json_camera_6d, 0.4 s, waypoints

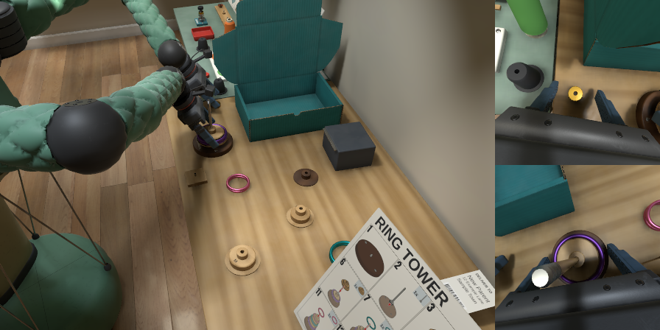R -106 -100 1243, 51 59 63, 15 66 -73, 107. L -109 -228 1403, 60 55 57, 8 67 -73, 70. Base. Camera 816, -2 -74 -68
{"right": {"position": [-0.106, -0.100, 1.243], "rotation": [0.849, -0.465, -0.251, 0.147, 0.664, -0.733], "gripper": 0.107}, "left": {"position": [-0.109, -0.228, 1.403], "rotation": [0.794, -0.488, -0.364, 0.077, 0.674, -0.735], "gripper": 0.070}, "base": [0.000, 0.000, 0.000]}

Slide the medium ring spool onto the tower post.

{"right": {"position": [-0.136, -0.116, 1.194], "rotation": [0.848, -0.465, -0.256, 0.148, 0.670, -0.728], "gripper": 0.107}, "left": {"position": [-0.110, -0.228, 1.403], "rotation": [0.793, -0.488, -0.364, 0.077, 0.674, -0.735], "gripper": 0.070}, "base": [0.000, 0.000, 0.000]}
